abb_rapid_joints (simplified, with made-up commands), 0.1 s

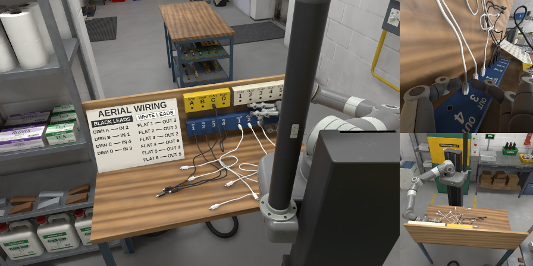R joints 52 105 82 77 -71 79 -113, 655 91 88, -8 80 -60, -13 58 80, 18, tips 0 -22 158, 30 122 159, 0 20 160, -30 124 157. Torso joints 882. Base. Camera -558 301 944, 80 7 -59, 5 -100 -4
MoveAbsJ [52.2,105.3,81.6,76.6,-70.6,78.6,-113.1], v10, fine, tool0;
g_MoveTo 17.9;
Set_thumb [0.0,-21.6,157.9];
Set_index [30.3,122.1,159.4];
Set_middle [0.0,19.6,160.2];
Set_ring [-30.3,124.3,157.4];
Set_torso [882.0];
Set_base [0.0,0.0,0.0];

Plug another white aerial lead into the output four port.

MoveAbsJ [55.5,104.1,81.2,79.8,-70.4,78.4,-111.8], v150, fine, tool0;
g_MoveTo 16.5;
Set_thumb [0.0,-21.4,158.0];
Set_index [30.3,125.2,156.2];
Set_middle [0.0,19.3,160.1];
Set_ring [-30.3,125.2,156.4];
